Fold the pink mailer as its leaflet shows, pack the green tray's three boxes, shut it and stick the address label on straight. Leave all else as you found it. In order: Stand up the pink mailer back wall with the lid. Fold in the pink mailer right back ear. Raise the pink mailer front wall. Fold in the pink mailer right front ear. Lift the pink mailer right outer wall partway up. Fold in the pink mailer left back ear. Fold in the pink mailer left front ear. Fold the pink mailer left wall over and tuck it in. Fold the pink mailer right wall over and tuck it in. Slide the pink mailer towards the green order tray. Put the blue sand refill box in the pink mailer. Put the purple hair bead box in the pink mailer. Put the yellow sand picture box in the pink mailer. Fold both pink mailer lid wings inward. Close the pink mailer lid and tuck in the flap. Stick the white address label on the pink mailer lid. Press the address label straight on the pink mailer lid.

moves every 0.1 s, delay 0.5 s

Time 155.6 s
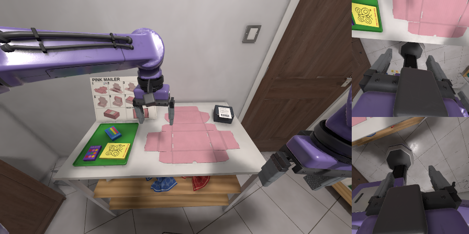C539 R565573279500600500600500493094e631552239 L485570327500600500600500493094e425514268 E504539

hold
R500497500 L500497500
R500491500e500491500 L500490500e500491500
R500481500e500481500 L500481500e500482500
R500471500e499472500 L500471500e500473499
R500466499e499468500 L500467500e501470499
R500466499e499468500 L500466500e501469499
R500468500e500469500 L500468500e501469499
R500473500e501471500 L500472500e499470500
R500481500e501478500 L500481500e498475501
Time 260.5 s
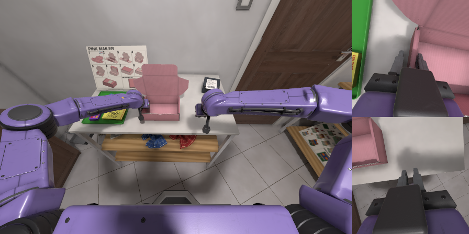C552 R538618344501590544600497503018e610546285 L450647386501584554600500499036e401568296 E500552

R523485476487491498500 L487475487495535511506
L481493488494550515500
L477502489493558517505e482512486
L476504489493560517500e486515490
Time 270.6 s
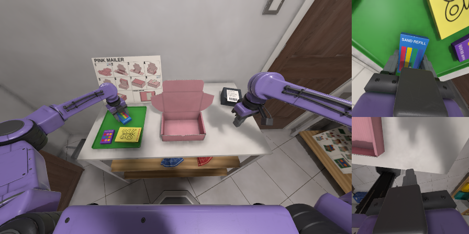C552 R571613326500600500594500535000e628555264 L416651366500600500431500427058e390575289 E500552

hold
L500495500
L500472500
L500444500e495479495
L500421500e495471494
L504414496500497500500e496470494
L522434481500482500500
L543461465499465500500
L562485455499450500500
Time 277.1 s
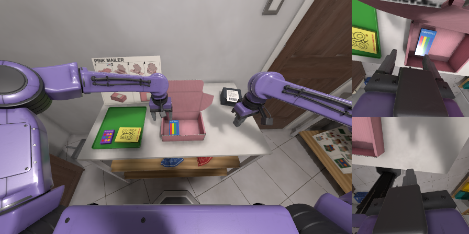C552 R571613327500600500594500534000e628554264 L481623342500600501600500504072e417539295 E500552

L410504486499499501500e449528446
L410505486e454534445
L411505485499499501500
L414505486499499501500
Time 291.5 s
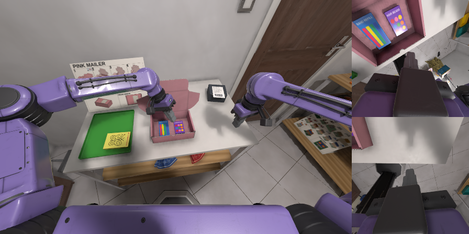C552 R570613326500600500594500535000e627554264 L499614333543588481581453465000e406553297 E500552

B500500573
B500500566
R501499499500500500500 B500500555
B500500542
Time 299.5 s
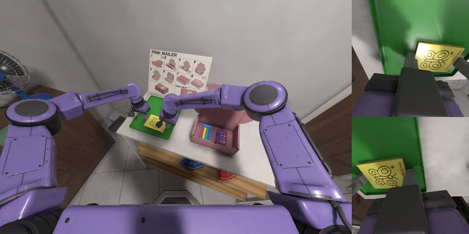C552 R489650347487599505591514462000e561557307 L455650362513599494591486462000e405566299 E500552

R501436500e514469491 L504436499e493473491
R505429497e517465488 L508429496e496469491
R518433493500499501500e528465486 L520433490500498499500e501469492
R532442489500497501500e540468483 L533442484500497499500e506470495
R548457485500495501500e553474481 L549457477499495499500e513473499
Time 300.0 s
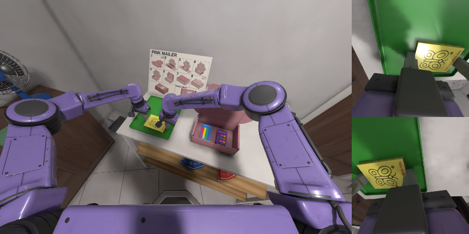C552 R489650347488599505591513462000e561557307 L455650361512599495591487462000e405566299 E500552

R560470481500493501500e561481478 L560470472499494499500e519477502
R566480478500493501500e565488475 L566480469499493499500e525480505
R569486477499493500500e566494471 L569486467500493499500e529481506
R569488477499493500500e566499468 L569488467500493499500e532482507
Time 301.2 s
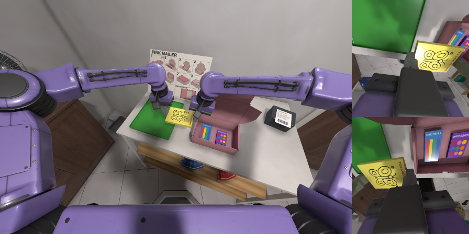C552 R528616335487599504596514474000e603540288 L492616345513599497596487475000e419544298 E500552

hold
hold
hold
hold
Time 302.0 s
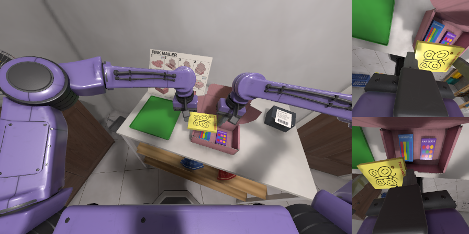C552 R551613327487599502598513482000e621546271 L515613334513599498598487483000e435539299 E500552

B501500490
B501500488
B501500486
B500500484
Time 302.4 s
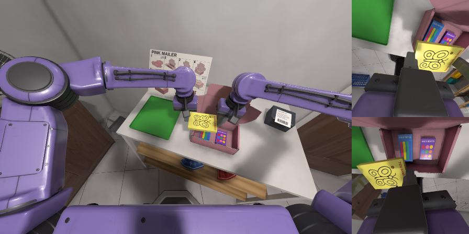C552 R551613327487599502598513482000e621546272 L515613334513599498598487483000e434539299 E500552

B501500483
B501500482
B501500482
B501500482
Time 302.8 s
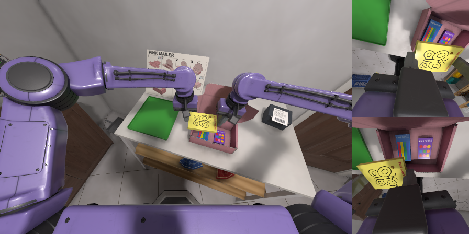C552 R551613327487599502598513482000e621546272 L515613334513599498598487483000e434539299 E500552

B501500483
B501500485
B500500486
B500500488
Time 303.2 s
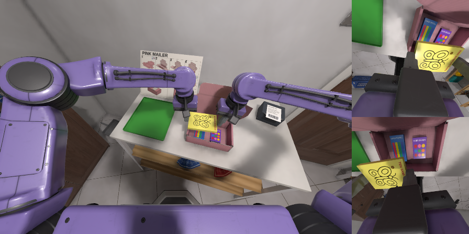C552 R551613327487599502598513482000e621546272 L515613334513599498598487483000e434539299 E500552

B500500490
B501500494
B500500497
B500500498
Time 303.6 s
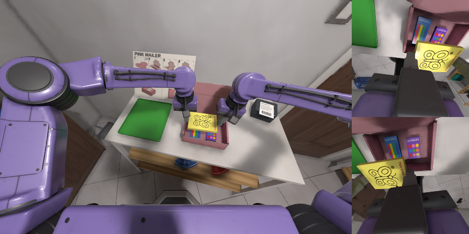C552 R551613327487599502598513482000e621546272 L515613334513599498598487483000e434539299 E500552

B500500498
B500500497
hold
hold
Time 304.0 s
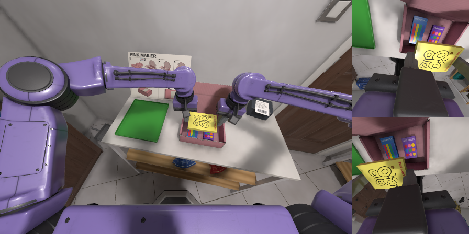C552 R551613327487599502598513482000e621546272 L515613334513599498598487483000e434539299 E500552

hold
hold
R502509509501500501500 L506509508499500498500
R507518517 L512519517
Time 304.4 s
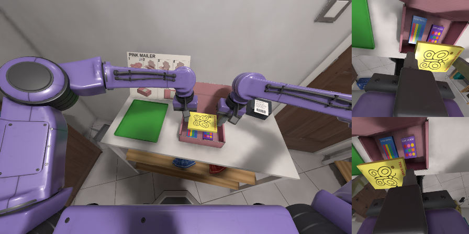C552 R551613327487599502598513482000e621546272 L515613334513599498598487483000e434539299 E500552

R511527525501500502500 L517528525499501498500
R512530528 L518530527
R509523522 L514523521
hold
hold
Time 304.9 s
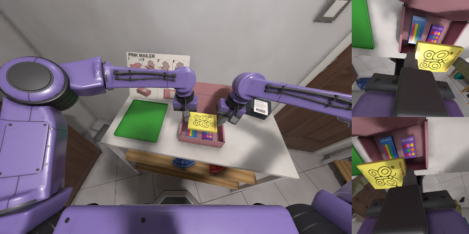C552 R551613328487599502598513482000e621547272 L515613334513599498598487483000e434539299 E500552

hold
hold
L503500500
R498502500 L503502500
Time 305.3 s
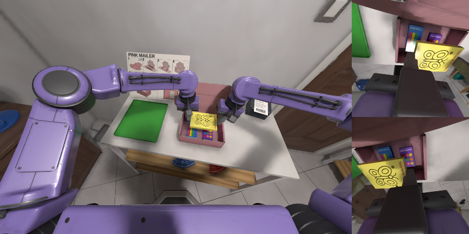C552 R555621335486599502597514483000e620549275 L519621341513599497597486482000e441546302 E500552

R496513500 L502513499e499510504
R494526500 L500526499
R494537500e498513510 L500538499
R494543500500501501500e497516512 L500543500
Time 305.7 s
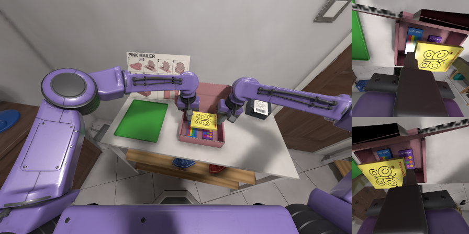C552 R556622336486599503597514483000e620550276 L520622343514599497597486482000e442547304 E500552

R495545500e497517512 L502546499
R496544500e496516512 L503544499
R497535500e497513509 L503535498
R497525500 L503526498
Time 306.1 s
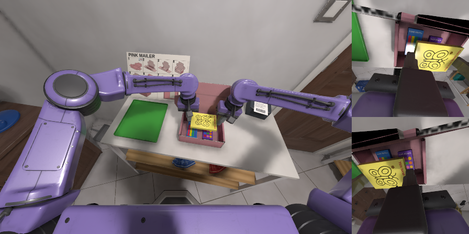C552 R555625337486599503597514483000e620551277 L519625343513599497597486482000e442549304 E500552

R496515500 L503516499
R497510500 L502510499
R499505499 L500506499
R501502499 L498503499
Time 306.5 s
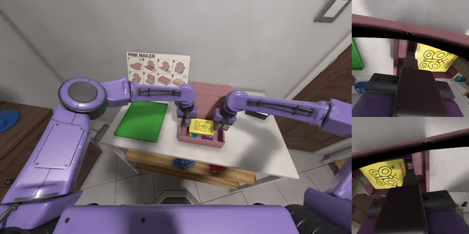C552 R555639336487599503597514482000e619555280 L519639343513599497597486482000e443555306 E500552

R503499498 L496500500
R504498498 L495498501500501499500
hold
R503498499
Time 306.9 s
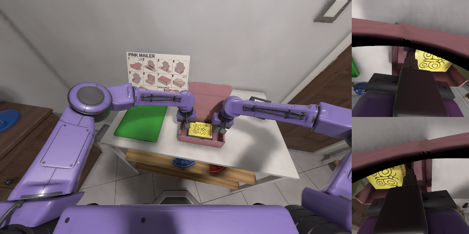C552 R555646336487599503597514482000e618558282 L519645343513599497597486482000e444559307 E500552

R501499500
hold
L499500500
hold
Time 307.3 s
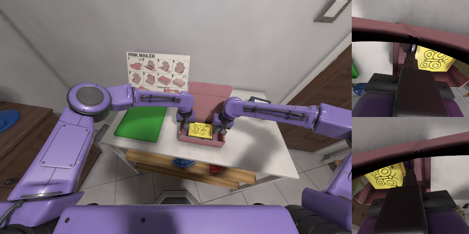C552 R556646336486599503597515482000e619558281 L518646343514599497597485482000e443559307 E500552

R500496499 L499496499
R501476495 L497476496
R502453490e510487481 L495453491e486472493
R502433485e513482474 L493433488e481462488
R500424483501497500514e513483471 L489426488501501499514e476461486
R494421490509486504509 L474438505506508496509e460473486
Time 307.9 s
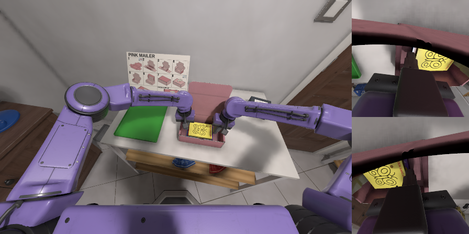C552 R556645336485599503597515482000e619558280 L517645343515599497597485482000e442558307 E500552

R487422500518473507515 L456455525512515491515e441490487
R481422507525463511500 L441471542518522488500e426507486
R476422510529457512509 L434477550521525485507e421519483
R475420511531455513500 L432480551522526485500e424528480
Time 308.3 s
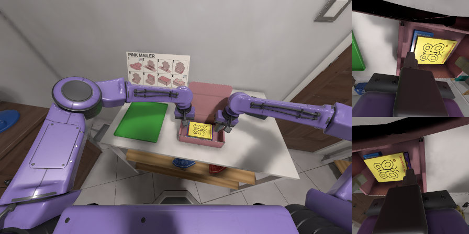C552 R557635334485599503597515482000e621555275 L516635341515599497597485482000e439552305 E500552

R475420510532455513509 L432479551523526484507
R476419509532455514500 L433480551523526484500
R476419508532455514508 L432480552523526484507
R475419507532455514500 L431479552523526485500
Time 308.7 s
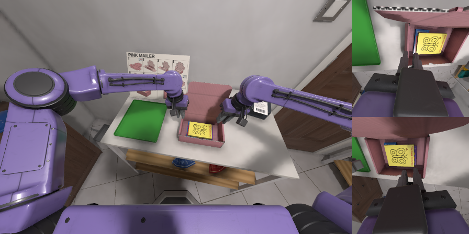C552 R554612333478597513597522504017e626553267 L506619346522597505593481469015e424546301 E500552

R476422506531457513500 L431479551523526485508e474538486
R482442504523468510500 L431478550524526485500
R490465503514480507500 L435480547523525485500
L451486534517518488500
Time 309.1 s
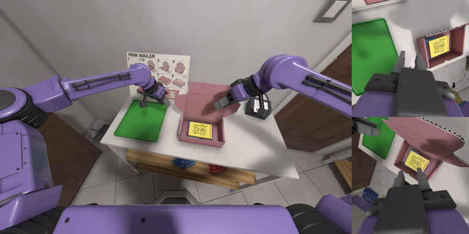C552 R546585336452583528576524560043e629555261 L484612363544588519574477436037e398558293 E500552

L472492520511511493500
L489497508505505497500
R500499499 L498498502
hold
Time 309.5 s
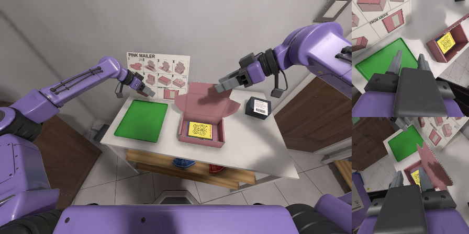C552 R540565338433569526545511589043e628554263 L466606377561576523553483417045e393567290 E500552

hold
hold
hold
hold
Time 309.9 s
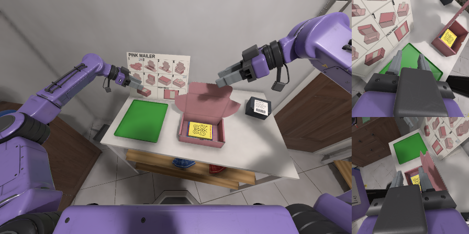C552 R539561338428566524537507593043e628553263 L453603385572566523537492408045e393572291 E500552

L501499500
hold
hold
L501500500
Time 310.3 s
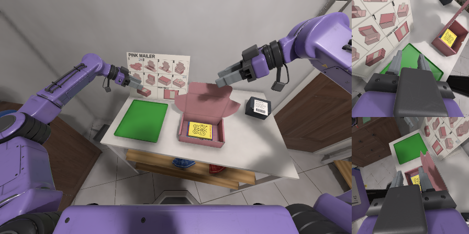C552 R538561338428565524537507593043e628553264 L453602385572566523537492407045e394572291 E500552

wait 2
B500500505
B500500519
R499500500 L499500500 B500500538
L497500500 B500500554
R496500500 L496500500 B500500561
B500500558
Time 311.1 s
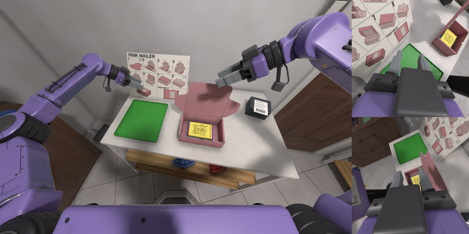C552 R538561338428565524537507593043e628553264 L453602386572566523537492407045e394572291 E500552

L499499499 B500500546
B500500527
L503499500 B496500509
R503500500 L504500500 B483500500
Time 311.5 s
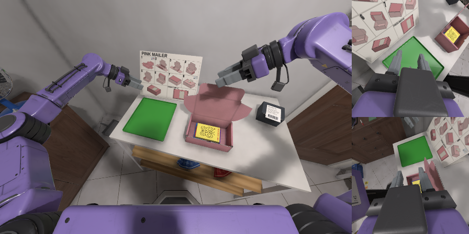C552 R538561338428565524537507593043e629553261 L453602386572566523537492407045e395572294 E500552

B467500498
B454500499
B450500499
B454500500
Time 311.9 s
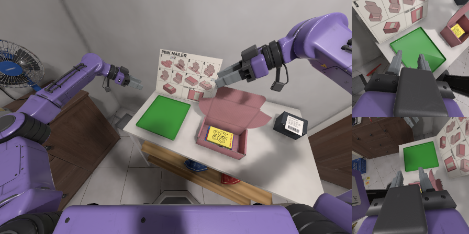C552 R538561338428566524537507593043e628553263 L453602385572565523537492407045e394572292 E500552

L500501502 B467500500
B485500499
B497500491
B501500477
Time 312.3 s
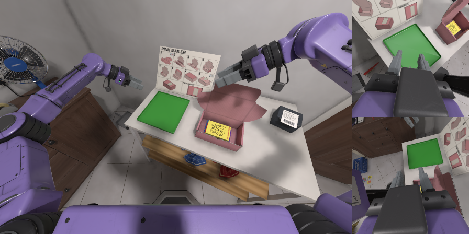C552 R538561338428565523537507593043e628553266 L453602385572566523537492407045e394572294 E500552

R501501501 L501501502 B501500459
R503498496 L503497498 B500500444
R504498496 L504497498 B500500433
R503500499500501500500 B500500428
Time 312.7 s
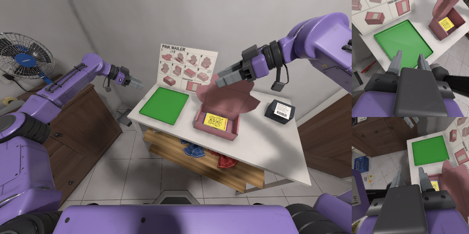C552 R538561338428565524537507593043e628554265 L453602386572566524537493407045e393572293 E500552

L501501501 B500500427
B500500432
B500500440
B500500453
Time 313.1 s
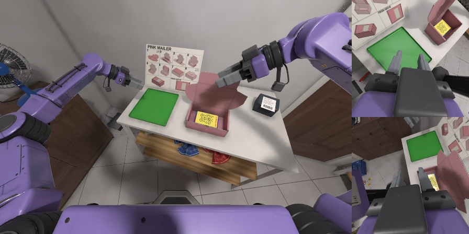C552 R539561338428566524537507593043e627554267 L454602386572565523537492407045e392572289 E500552

B500500469
R498500500 L498500500 B500500487
R496500501500499500500 L496501500
hold
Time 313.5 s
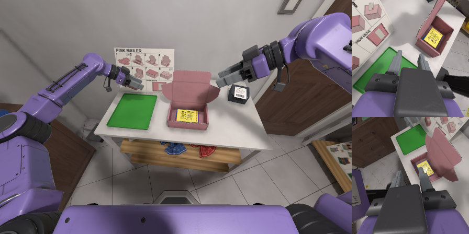C552 R539561338428566524538507592043e627554266 L454602386572566523537492407045e392572289 E500552

L498500499
hold
hold
hold
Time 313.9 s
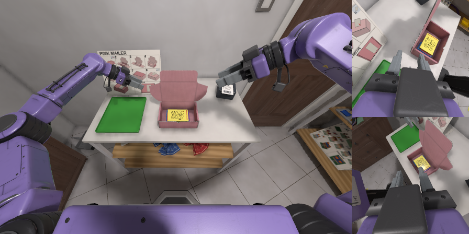C552 R539561338428565524538507592043e628554263 L454602386572566523537492407045e394571292 E500552

hold
R507515518
R516531536
R523545552500501500500
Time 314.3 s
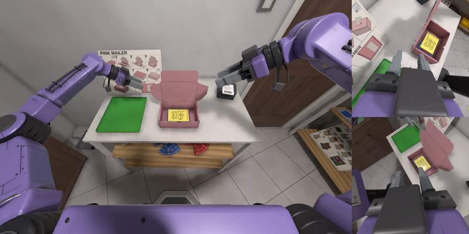C552 R538561338428565524537507593043e628553264 L453602386572566523537492407045e394572292 E500552

R526551559
R527553561
R527553560500502499500
R527553560
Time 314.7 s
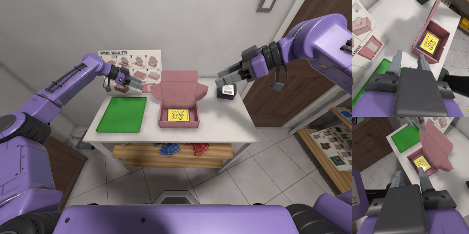C552 R539563340428565524537507593043e628554264 L453602386572566523537492407045e394572292 E500552

R527553561e479515536
R527554561e476521538
R526551558
R519539543
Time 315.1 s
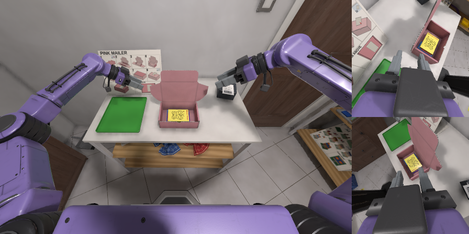C552 R546578357428565523537508593043e625556270 L453602386572566523537492408045e394572291 E500552

R511523525501502499500
hold
hold
hold
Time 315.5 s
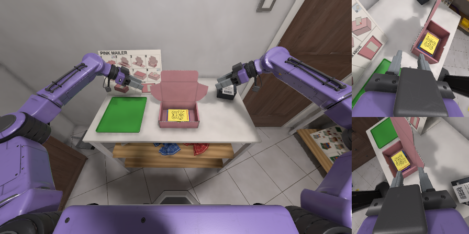C552 R555594376429566524538508592043e619560281 L453602386572566523537492408045e394572291 E500552

R501500501500500500500
hold
hold
hold
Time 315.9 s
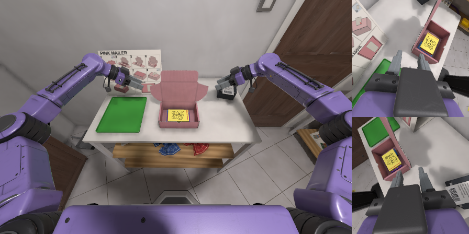C552 R558602384429566525539507592043e614564288 L453602386572566523537492408045e394572291 E500552

hold
Re501507500
Re502514499
R500500500e502520500
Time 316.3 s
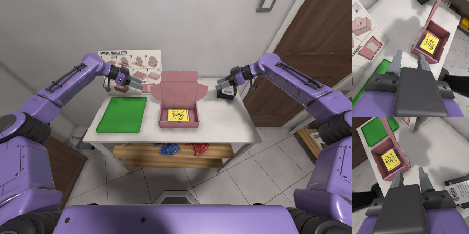C552 R558602384429566525539507592043e614564288 L453602386572566523537492407045e394572291 E500552

Re501521501
Re501524501
Re500525501
Re498525502 Le500499501
Re497522502
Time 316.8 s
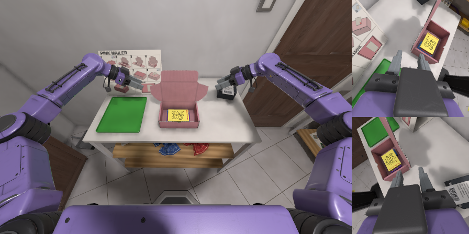C552 R558602384429566525539507592043e614566288 L453602386572566523537492407045e394572292 E500552

hold
hold
hold
hold
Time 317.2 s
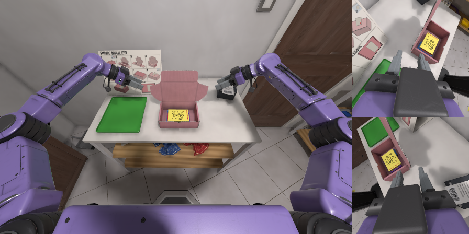C552 R558602384429566525539507592043e614572288 L453602386572566523537492407045e394572291 E500552

hold
R493502507 L508502506
R486505513501499500500 L515505510501500501503
R479510515 L523510510
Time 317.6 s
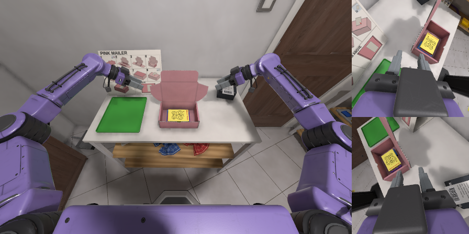C552 R558602384429566525539507592043e613578289 L453602386572566523537492407045e394571291 E500552

R475516511501499500503 L525515507501500501494
R474519505e490511507 L526518502
R473520499500500500497 L525519498
R473521496 L525519496
R474521496500500500491 L524519495500500500491
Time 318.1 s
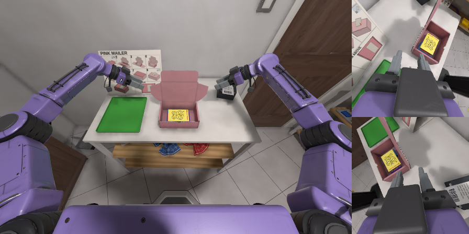C552 R557602386429566525539507592043e612578291 L455603387572566523537492407048e395571293 E500552

R481516496 L518515495
R489509495500500500486 L511509495500500500486
R496503493 L504503493
R498500491500500500491 L501500491500500500491
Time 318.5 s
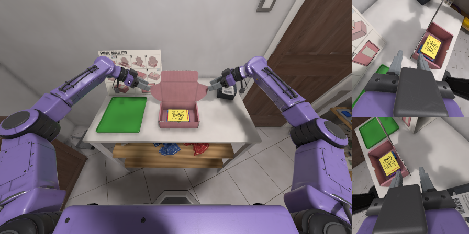C552 R549607388429566525538506592040e608580293 L463608388571566524537493407042e398573295 E500552

R498499489 L501499489
R498499488500502500497 L502499488500498500497e488501492
R496499486500511499500 L504499487500489501500e482496486
R494498485500522498500 L506498485500477502500
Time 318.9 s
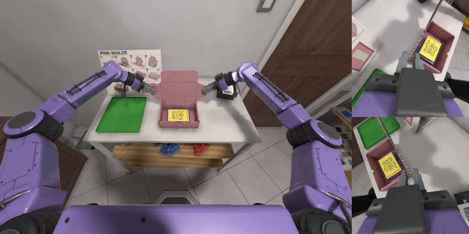C552 R543613387429566524538506592017e607582293 L469613387571566524537493407019e399574296 E500552

R492498484500532498500e526487476 L508498484500468503500
R489498484500537498500e522486478 L511498484501462503497
R487498486501539498500e514485486 L512498486501461502500
R486499488501540498500 L513498488501461502500
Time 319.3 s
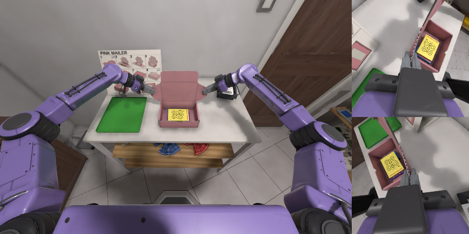C552 R542613384429566525538506592007e610582292 L469613384571566524537493407007e397574294 E500552

R486499490501540498500 L514498490501461501500
R484499492500542498500 L515499492501459502500
R483499494501545498500e474491528 L516498494501455503500
R482499497501549497500 L517498497502452503500
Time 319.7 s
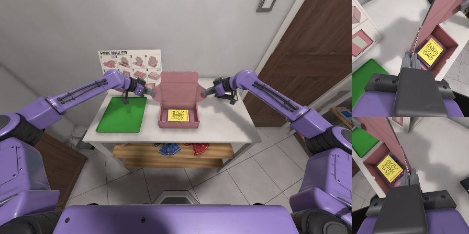C552 R541613380441568542562505578006e617580285 L471613380559569542562495421007e390568288 E500552

R482499499502550497500 L518498498503451503500
R486501496509540498500 L514500495510461502500
R491505489518525499500e478504517 L509504489518475500500
R496509483526512500500e497515502 L504508484525488500500e518496507
